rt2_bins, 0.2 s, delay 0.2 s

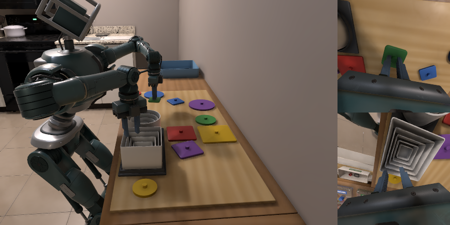R 337 -231 178, 0 0 -100, 76 65 0, 32. L 337 244 132, 0 0 -100, -4 100 0, 16. Base. Camera 570 -1016 625, -11 90 -42, 99 12 0

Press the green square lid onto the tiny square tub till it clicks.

0 129 90 130 128 128 128 181 132 89 137 129 127 132 236 128 128 128
